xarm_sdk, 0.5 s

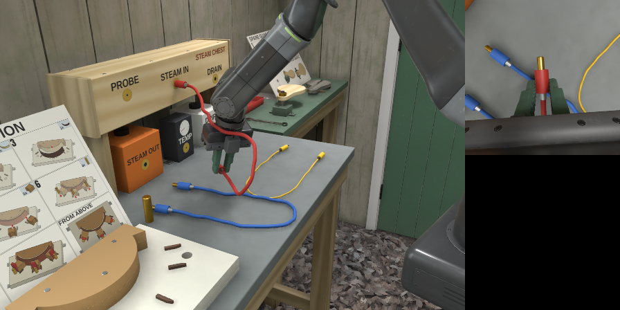R 638 124 68, 30 -1 -96, -36 -93 -10, 19. Base. Camera -48 718 497, 67 -62 -40, -69 -72 -3
arm.set_servo_cartesian([637.8, 123.9, 68.3, -174.2, -16.2, -22.5])
arm.set_gripper_position(143)
base.move(0.0, 0.0, 0.0)

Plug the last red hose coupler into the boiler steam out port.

arm.set_servo_cartesian([721.0, 198.0, 60.3, -178.8, -18.3, 7.4])
arm.set_gripper_position(0)
base.move(-0.1, 0.0, 0.0)
